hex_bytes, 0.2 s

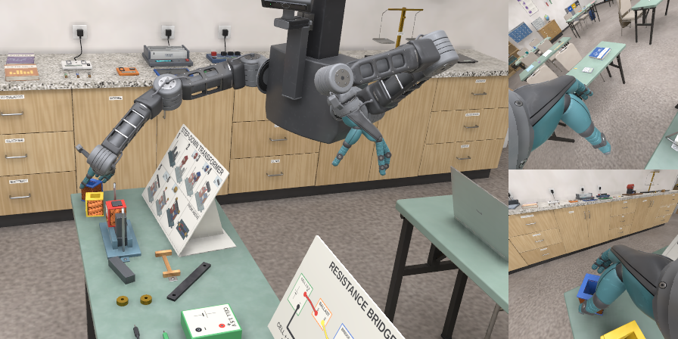R -495 952 1886, -53 82 23, 38 0 92, 76, tips 15 1 125, 21 93 126, 4 92 125, -12 93 122. L 306 592 1352, -9 99 -11, -99 -8 8, 96, tips 15 12 123, 21 -106 124, 4 -106 125, -13 -107 122. Base. Camera 1024, 3 42 91, 100 -8 0

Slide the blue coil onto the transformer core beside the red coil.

7937FD88D80080080045B80282C8017FF7D48008017DF8008017D6800800800800800800800000800800800800800800800800800800800800800800800
